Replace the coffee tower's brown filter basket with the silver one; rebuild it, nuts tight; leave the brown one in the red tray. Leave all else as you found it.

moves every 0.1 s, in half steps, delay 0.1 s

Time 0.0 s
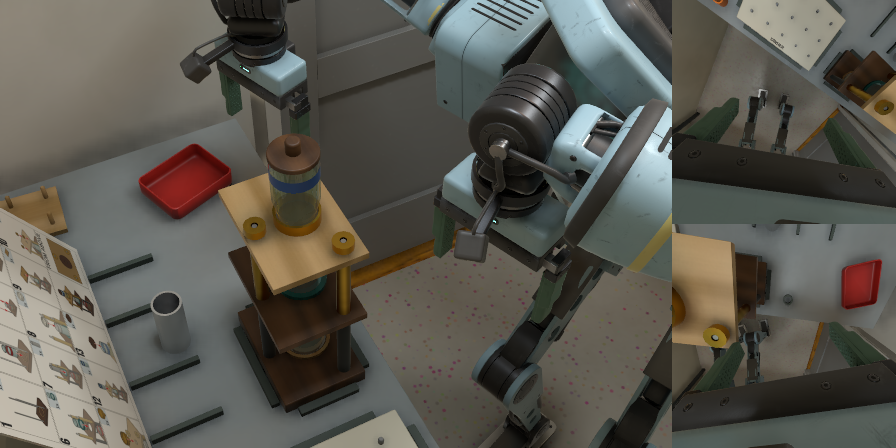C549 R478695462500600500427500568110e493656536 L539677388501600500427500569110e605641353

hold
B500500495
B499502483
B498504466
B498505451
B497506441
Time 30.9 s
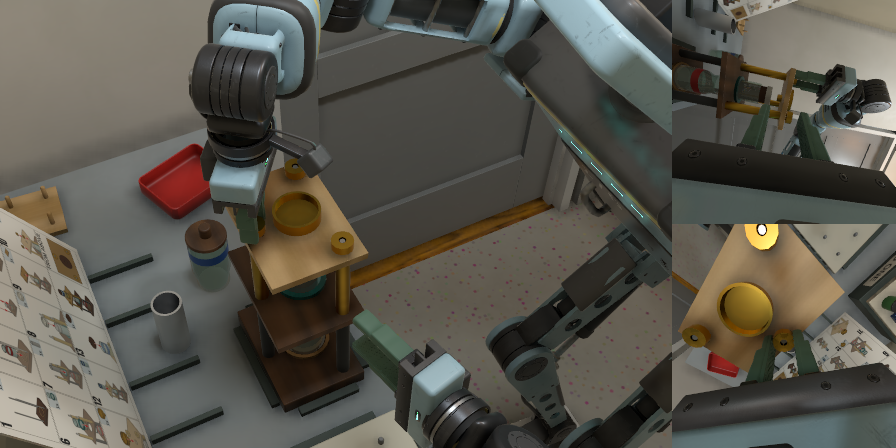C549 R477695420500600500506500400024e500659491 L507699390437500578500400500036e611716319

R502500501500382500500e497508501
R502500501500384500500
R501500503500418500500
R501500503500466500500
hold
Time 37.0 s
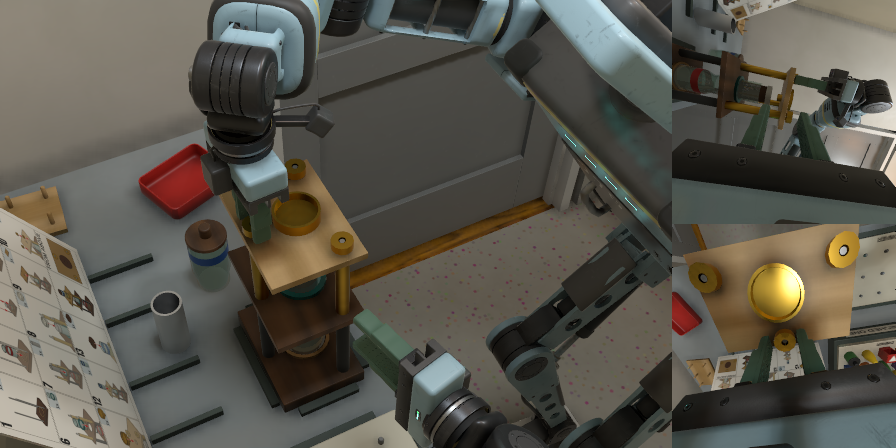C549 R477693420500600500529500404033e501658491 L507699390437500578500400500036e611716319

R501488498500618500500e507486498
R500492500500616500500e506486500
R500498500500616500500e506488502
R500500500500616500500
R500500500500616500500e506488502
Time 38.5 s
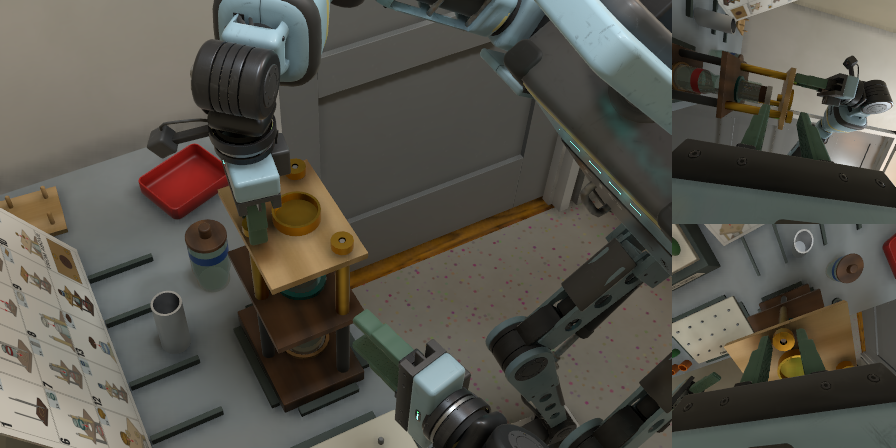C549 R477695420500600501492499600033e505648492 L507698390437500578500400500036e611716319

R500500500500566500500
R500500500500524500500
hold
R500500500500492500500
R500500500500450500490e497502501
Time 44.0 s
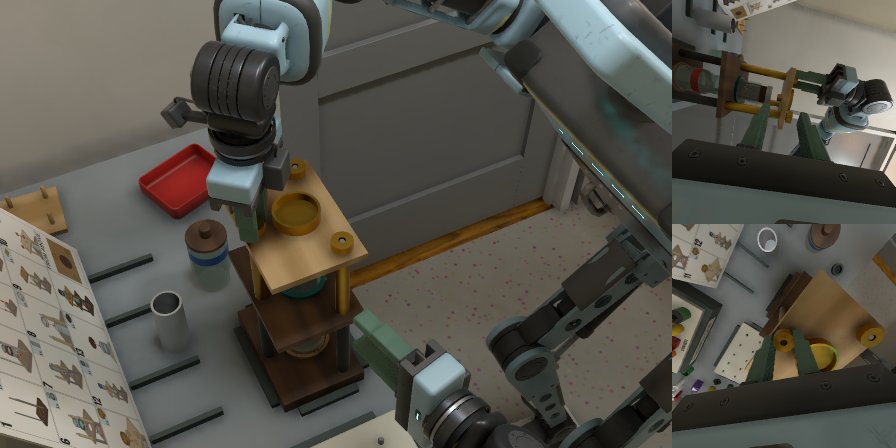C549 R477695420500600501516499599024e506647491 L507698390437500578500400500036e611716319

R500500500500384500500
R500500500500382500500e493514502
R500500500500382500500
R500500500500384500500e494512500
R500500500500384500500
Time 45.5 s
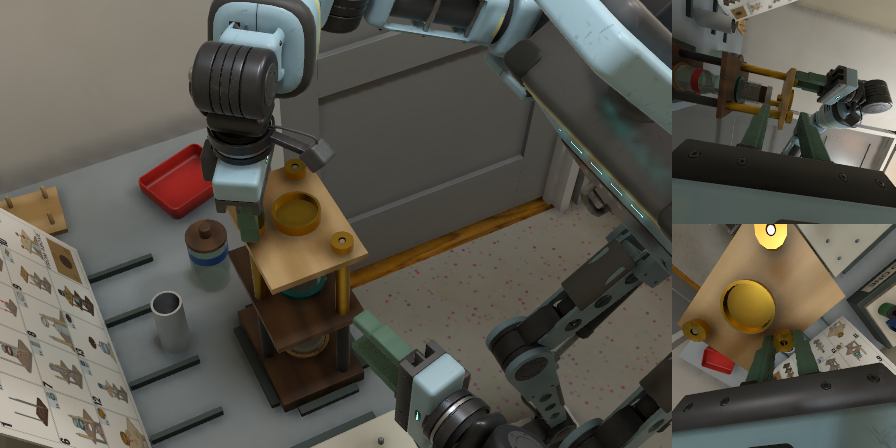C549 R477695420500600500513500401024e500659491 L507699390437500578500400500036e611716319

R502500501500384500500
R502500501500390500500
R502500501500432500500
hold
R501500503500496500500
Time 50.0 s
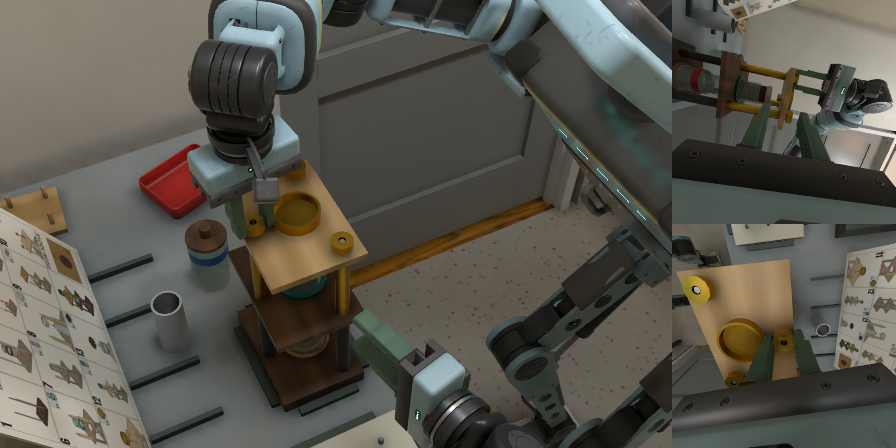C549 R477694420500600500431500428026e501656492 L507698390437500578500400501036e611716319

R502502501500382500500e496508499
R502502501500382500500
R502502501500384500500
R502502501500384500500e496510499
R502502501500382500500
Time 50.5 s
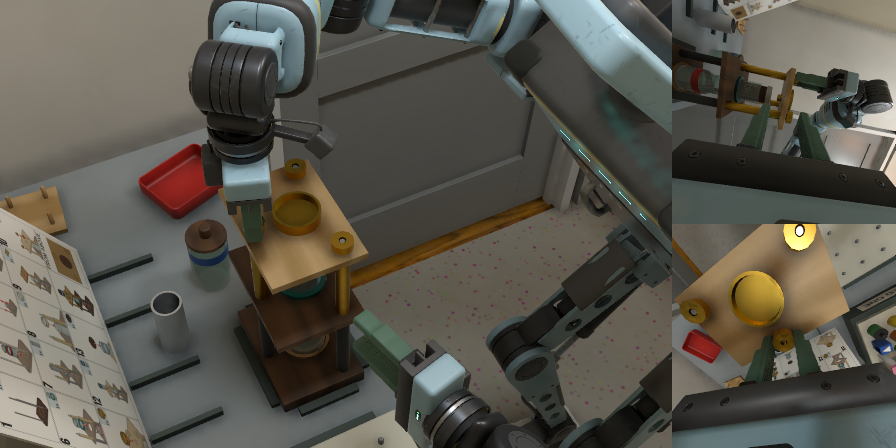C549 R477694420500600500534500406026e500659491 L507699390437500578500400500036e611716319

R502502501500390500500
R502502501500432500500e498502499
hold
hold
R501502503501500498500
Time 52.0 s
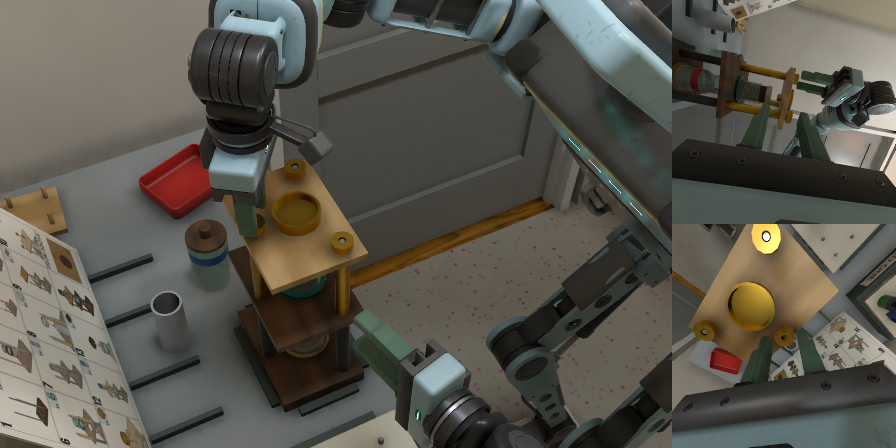C549 R477691420500600500463501407033e502655491 L507699390437500578500400500036e611716319

R499500502500616500500
R500500500500618500500
R501500498500618500500e506486500
R501500498500616500500
R500502500500616500500e508486503
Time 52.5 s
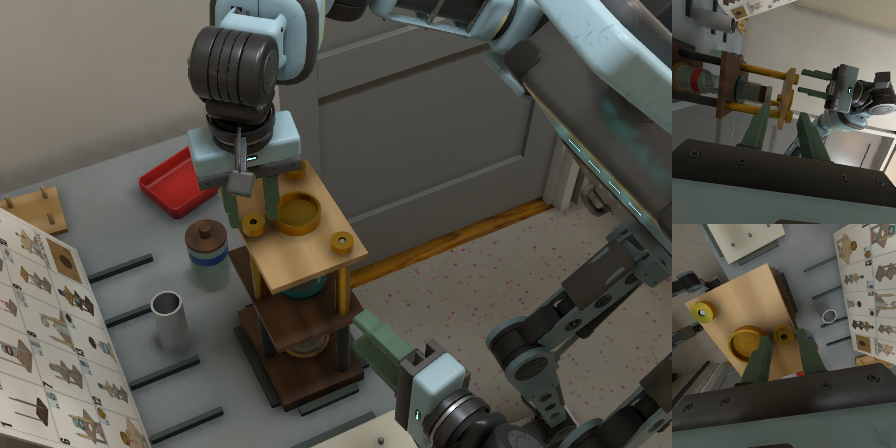C549 R477690420500600500402500482033e503653491 L507698390437500578500400500036e611716319

R499506502500618500500
R500510500500616500500e505490504
R500516500498616499500e503488503
R500516500500616500500e505490504
R500512500500616500500e506490502
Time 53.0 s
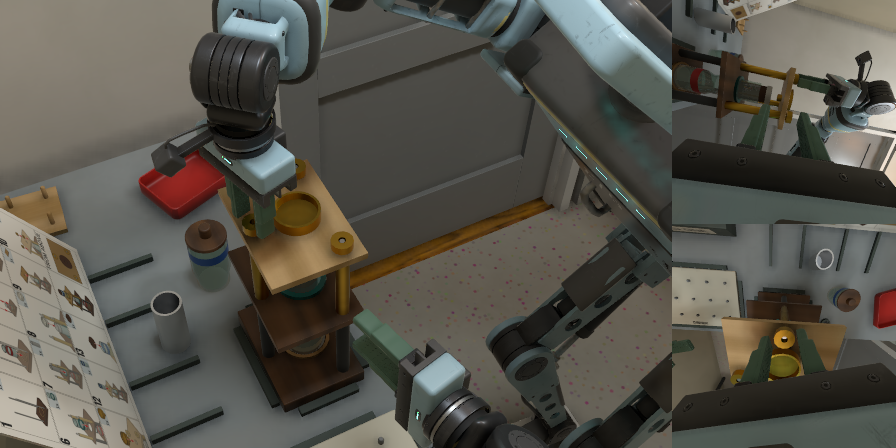C549 R477693420500600500449500586033e505649492 L507698390437500578500400500036e611716319

R500506500500616500500e508486501
R500500500500610500486
R500500500498568499500
hold
R500502500500504500500
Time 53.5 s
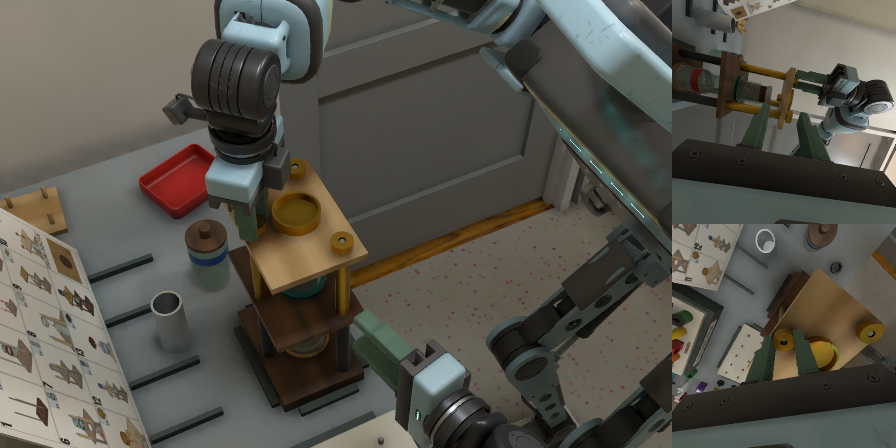C549 R477694420500600500531500595024e506646492 L507698390437500578500400500036e611716319

R500502500500492500492
R500502500500450500500e498504499
R500502500500406500500
R500502500500386500500e491516501
R500502500500384500500
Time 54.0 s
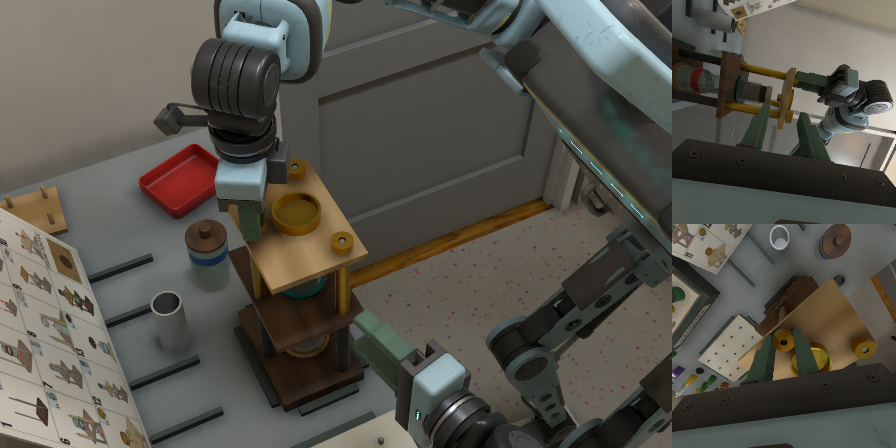C549 R477694420500600500485500599024e505649492 L507699390437500578500400500036e611716319

R500502500500384500500e490516499
R500502500500382500500
R500502500500382500500e494512500
R500502500500384500500
R500502500500384500500
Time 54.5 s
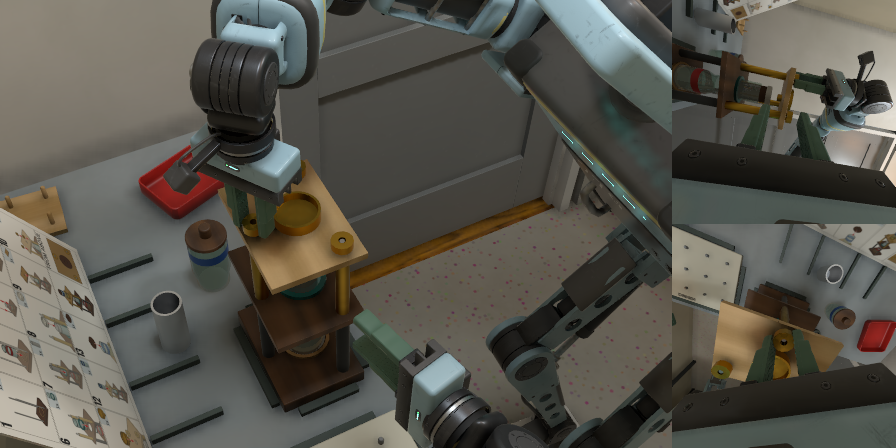C549 R477694420500600500408500540024e503652492 L507699390437500578500400500036e611716319

R500502500500384500500e494514500
R500502500500384500500
R501502498500382500500e496512499
R500502500500382500500
R500502500500384500500e496510499
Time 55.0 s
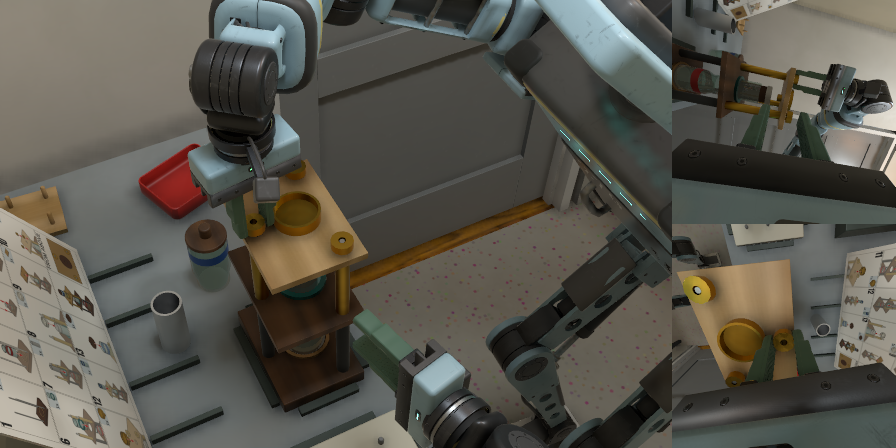C549 R477694420500600500431500427024e501657491 L507699390437500578500400500036e611716319

R500502500500384500500
R500502500500384500500
R500502500500384500500e496508499
R502502501500382500500
R502502501500382500500
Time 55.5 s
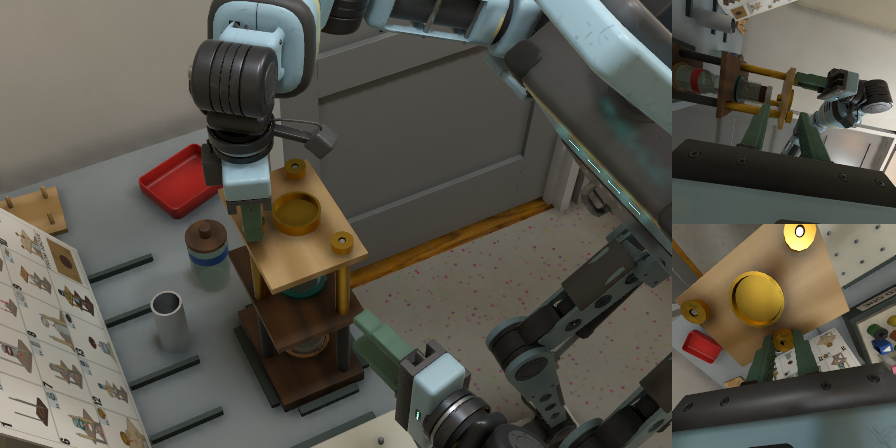C549 R477694420500600500524500403024e500659491 L507698390437500578500400500036e611716319

R500502500500392500500e497508497
R500502500500434500500
R500502500500476500500
hold
hold
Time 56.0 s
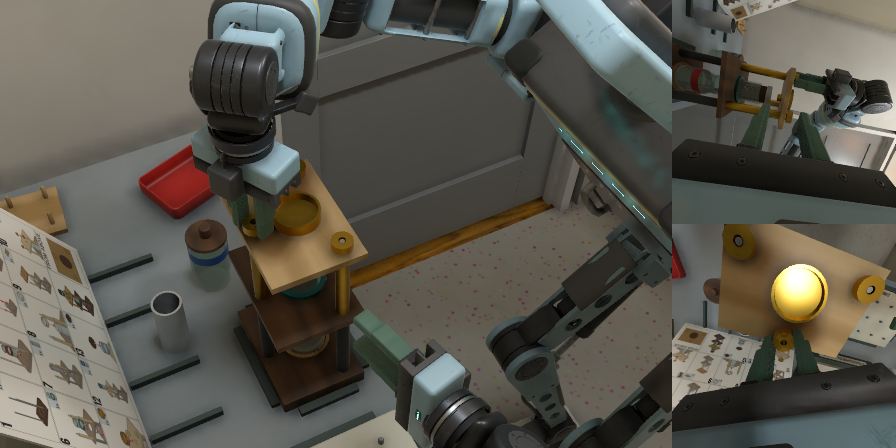C549 R477694420500600500584500446024e500661491 L507699390437500578500400500036e611716319

hold
R499498502
R501494503
R502492501
hold
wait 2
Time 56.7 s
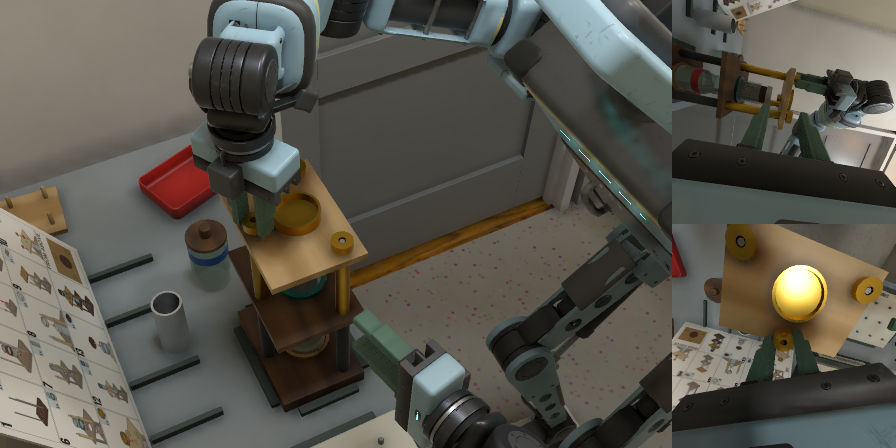C549 R477693420500600500584500446024e500660491 L507699390437500578500400500036e611716319

R499488502500524500500
R499480504500552500500
R495478513500572500500e506478506
R492482525500588500500
R487490533500596500500
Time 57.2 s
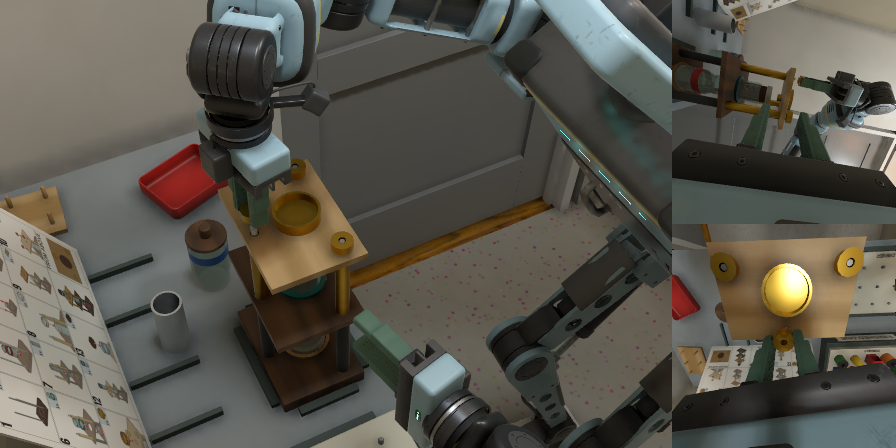C549 R476690422500600500553500415024e501658491 L507699390437500578500400500036e611716319

R485498537501598498500
R485502539501598498500e497494535
R485504537500594500500e499490535
R488510530500574500500e497498528
R490518522500550500500e494508523
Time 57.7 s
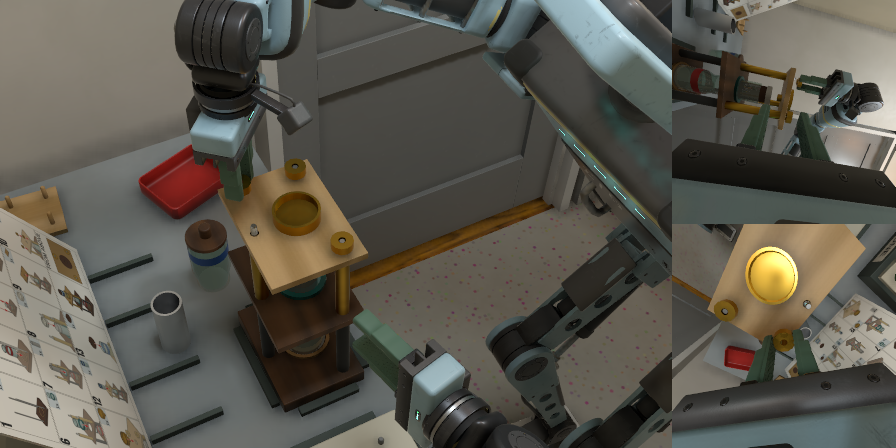C549 R472690433500600500462500408024e500656502 L507698390437500578500400500036e611716319

R494528513502526501500e496508518
R496532507
R499520502
hold
hold
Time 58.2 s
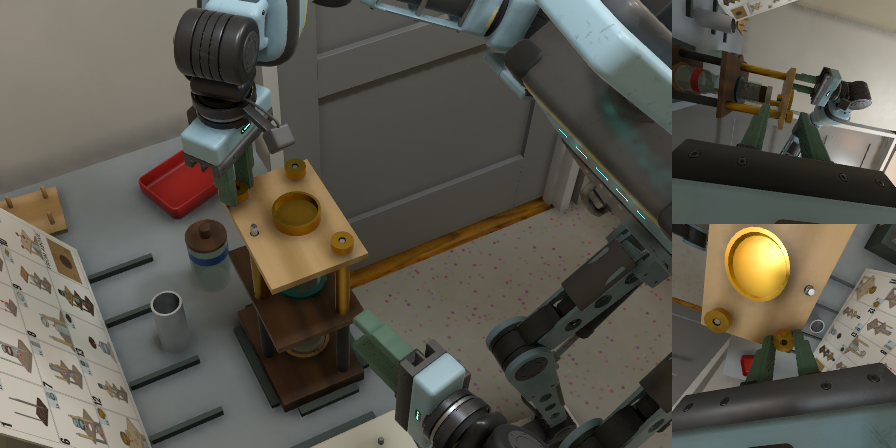C549 R471695435500600501451501413024e499658505 L507699390437500578500400500036e611716319

R500502500498500499510
hold
hold
hold
R502490501500508500500
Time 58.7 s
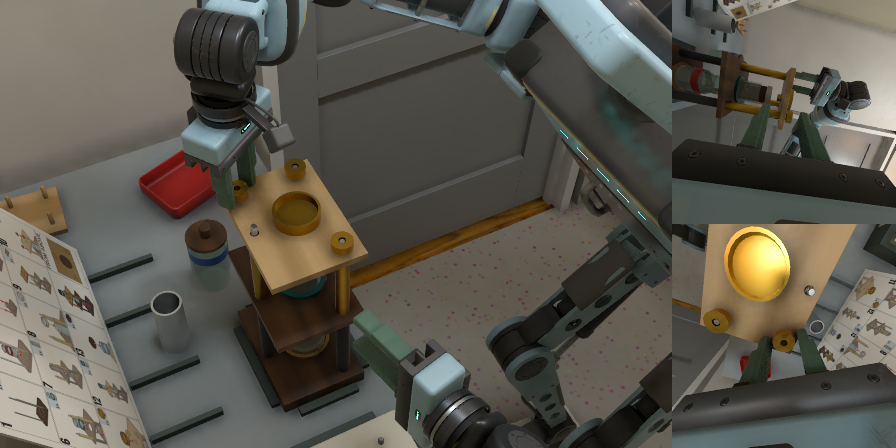C549 R471696434500600500451500413034e498658505 L507699390437500578500400500036e611716319

R503472499500520500500
R508462494500546500500
R517466489500580500500
R525478483500600500500e517466489
R530486481501606498500e518462489
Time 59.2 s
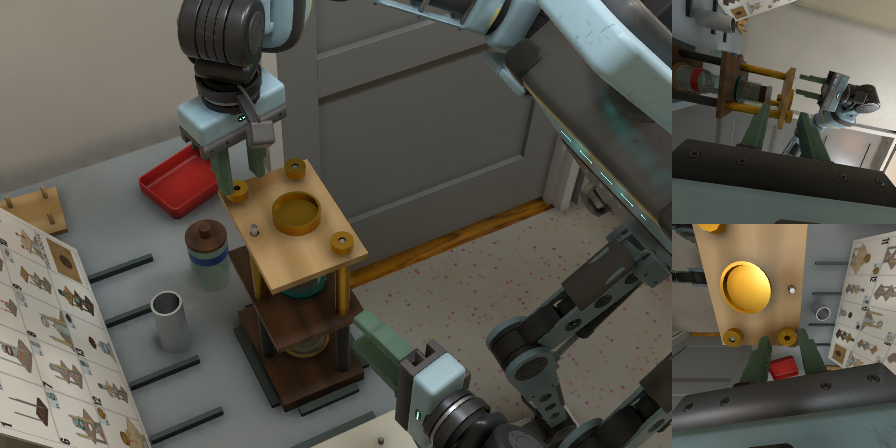C549 R474688432500600500412500452034e501652503 L507699390437500578500400500036e611716319

R532492479501608498500e517470489
R533496477500606500500e514476490
R532498479500606500500e514476490
R534498480500606500500
R533502477500606500500
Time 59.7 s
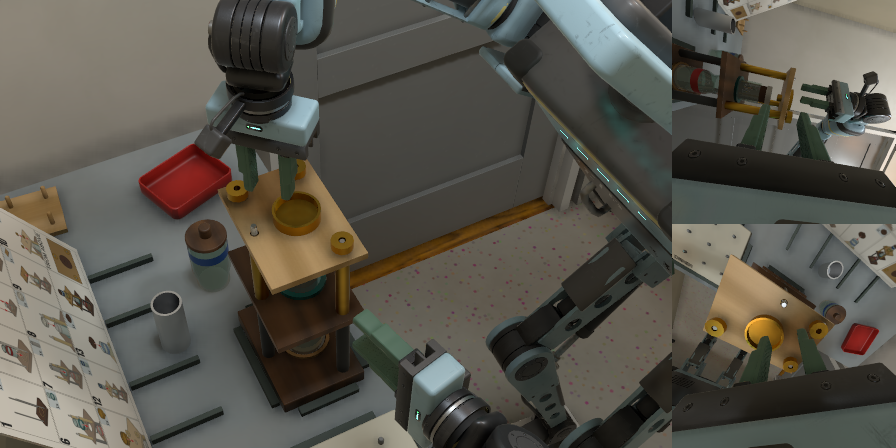C549 R484687426500600500413500550034e505645500 L507698390437500578500400500036e611716319

R533502477500606500500e517478487
R533502477498608499500e520472486
R535502478498610499500e522472486
R535504478501610498500e524472485
R535504478501612498500e525472483
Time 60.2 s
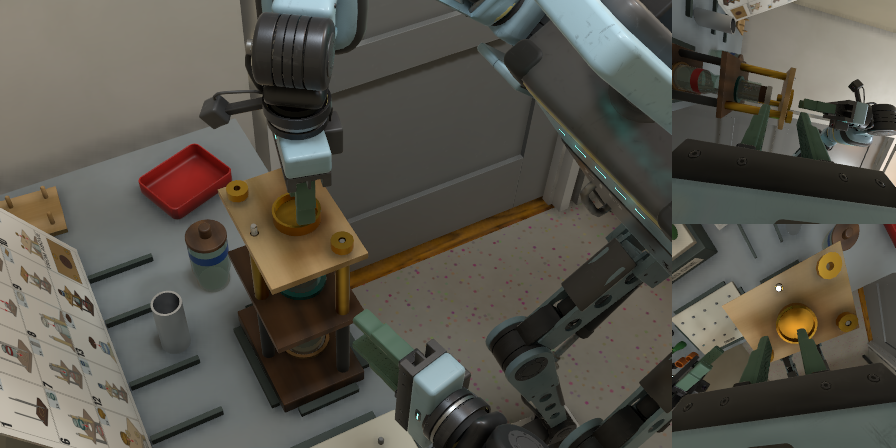C549 R493688420500600501498499600034e511638496 L507698390437500578500400500036e611716319

R533504477500610500500e524476485
R530506481500600500500e504500489
R529506482500592500500e482524490
R524506485500580500500e477532492
R519504487500566500500e485524493
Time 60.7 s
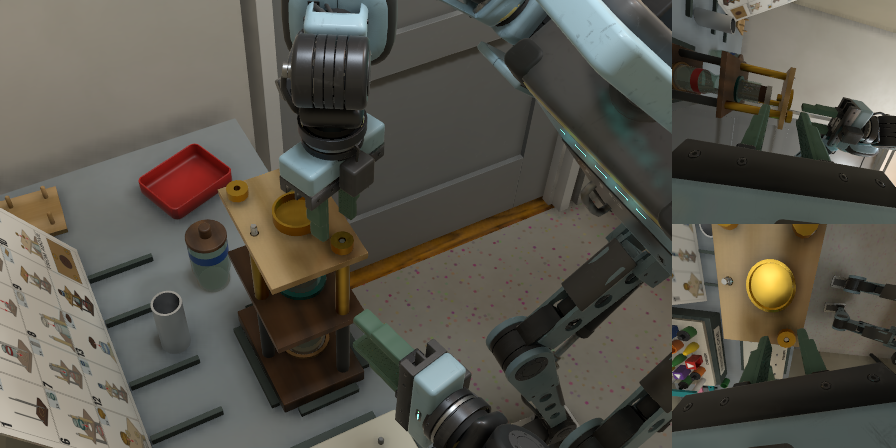C549 R501689415500600501578499562034e511639492 L507699390437500578500400500036e611716319

R511502493500538500500
R503500497500512500500
hold
hold
R499514502
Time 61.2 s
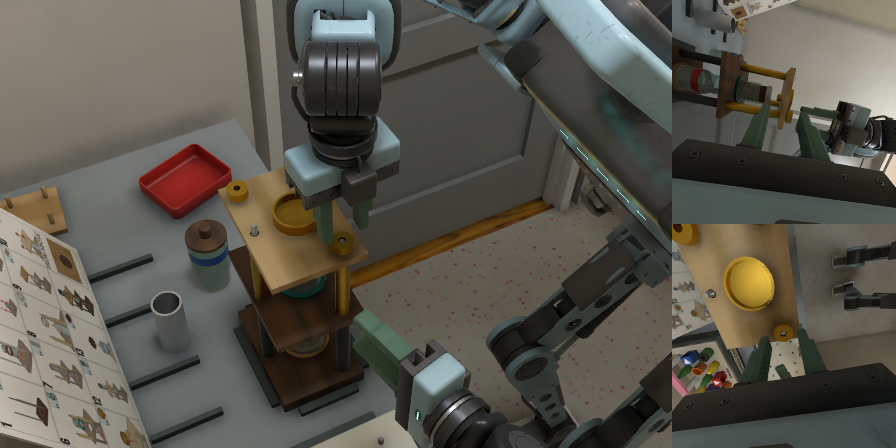C549 R503689414500600501588500548034e510640491 L507698390437500578500400500036e611716319

R497528501
R496532501
R497528501
R500516500
hold
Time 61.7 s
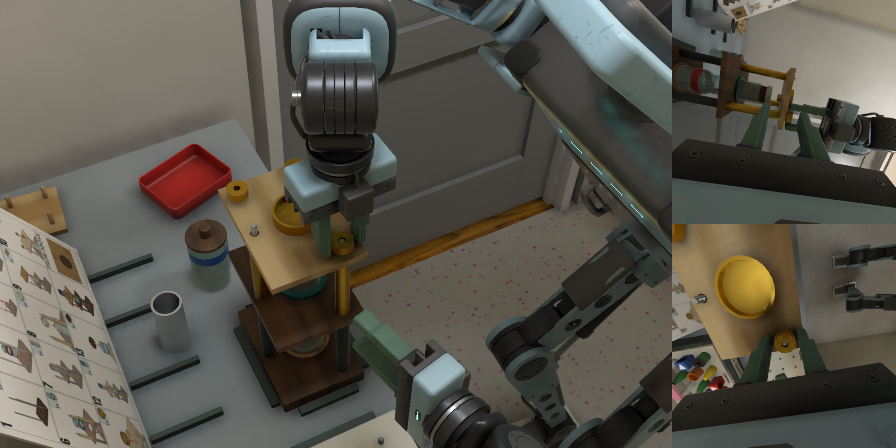C549 R502696414500600501588499548034e508643492 L507699390437500578500400500036e611716319

hold
R502500501500500500481
hold
hold
hold
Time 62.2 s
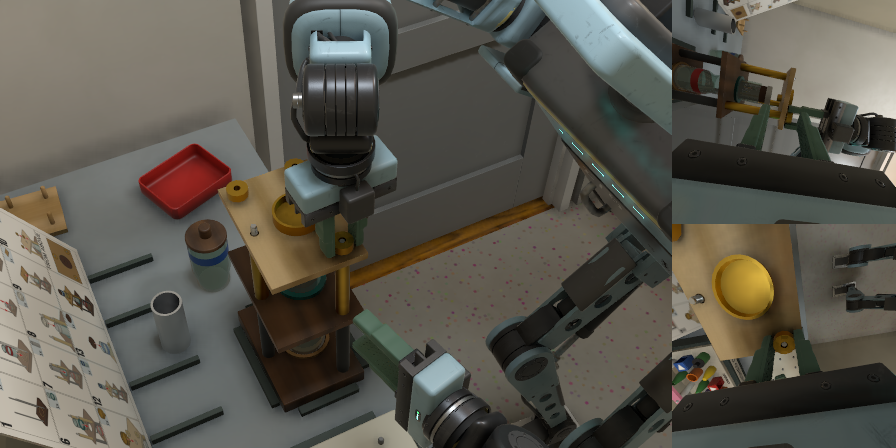C549 R502696414500600501588500548026e508643492 L507699390437500578500400500036e611716319

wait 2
R500500500500452500500
R500500500500402500500e487520500
R500500500500384500500
R500500500500384500500e487522500
R499500502500384500500
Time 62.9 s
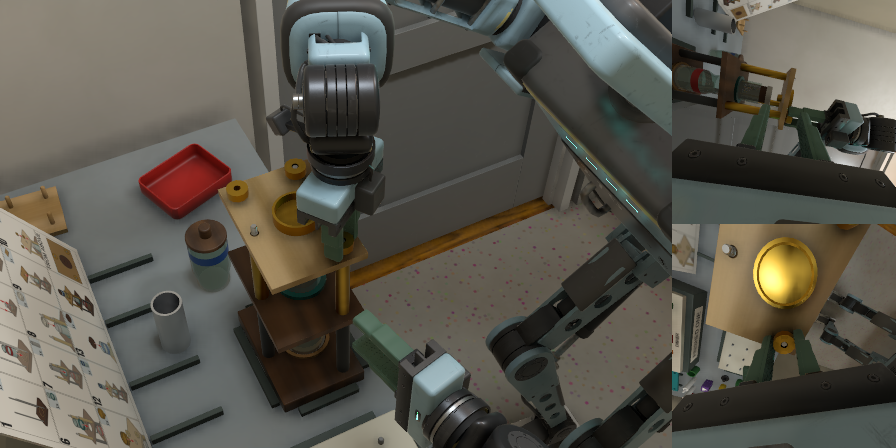C549 R502696414500600501536500593026e506647491 L507699390437500578500400500036e611716319

R499500502500384500500
R499500502501384498500e488524498
R499500502501384498500
R499500504500384500500e492518499
R499500504500384500500
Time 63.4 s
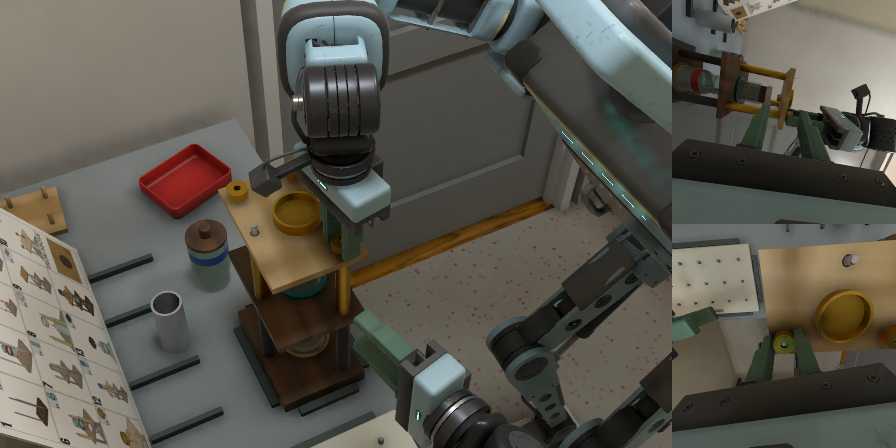C549 R502696414500600500425500566026e502654491 L507699390437500578500400500036e611716319

R499500504500384500500e492518497
R499500504502384501500
R497502503502384501500
R497502503502384501500e494516498
R495500503502384501500
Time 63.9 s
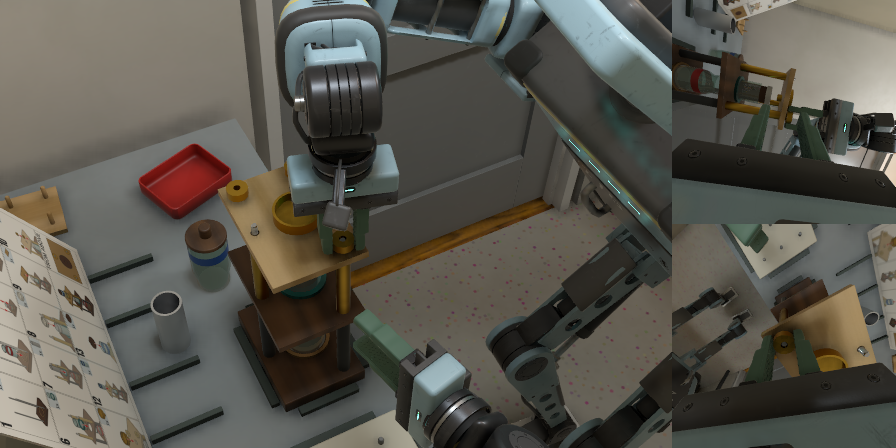C549 R503696414500600500404500472026e501659490 L507698390437500578500400500036e611716319

R495500503500384500500
R495502503500384500500e496512499
R495502503502384501500
R494502504502384501500
R494500504502384501500e497514497
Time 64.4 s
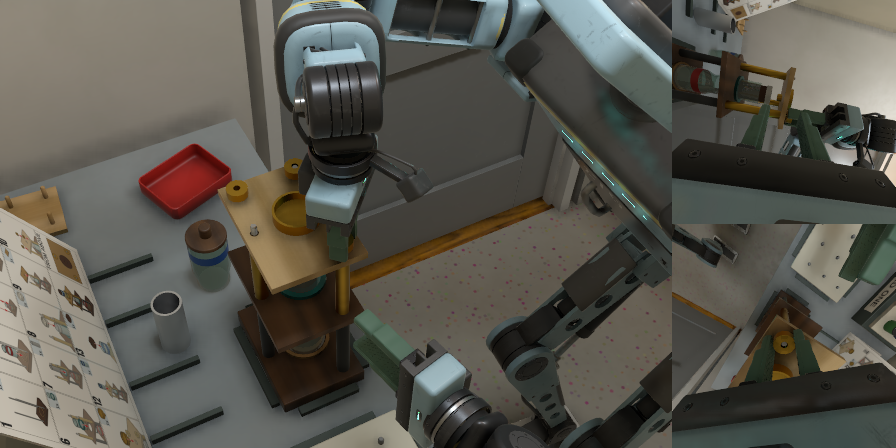C549 R503696414500600500482500402026e499663488 L507698390437500578500400500036e611716319

R495502503502384501500
R495502503502392501500
R495502503500434500500e499504497
R495502503500478500500
hold
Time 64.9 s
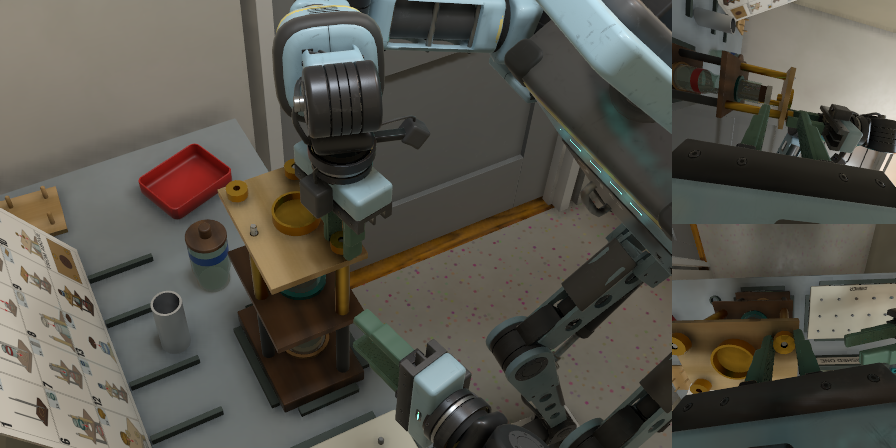C549 R503696414501600500562500422026e499666487 L507698390437500578500400500036e611716319

hold
R500500500500500500500
hold
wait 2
R497500501500552500510e504482508
R495500503500602500506
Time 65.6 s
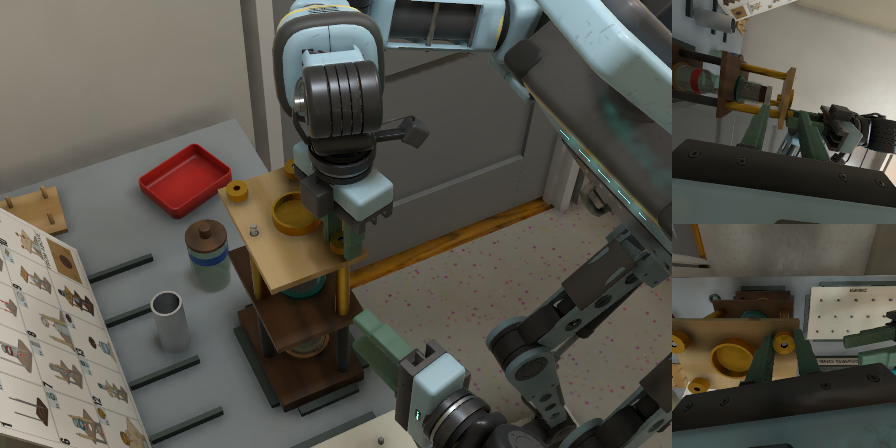C549 R503696414501600500559500419026e499666487 L507699390437500578500400500036e611716319

R497500501500616500500
R500500500500616500500e504482506
R500500500500618500500
R500500500500618500500
R500500500500618500500e506482502
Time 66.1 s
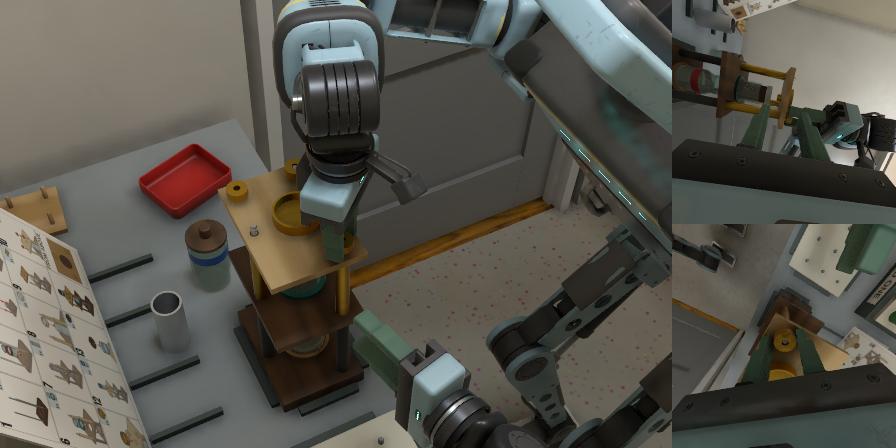C549 R502696414500600500444500417032e500660489 L507698390437500578500400500036e611716319

R500500500500618500500
R500500500500618500500e507478504
R500500500500618500500
R500498500500618500500
R500500500500616500500e509478503
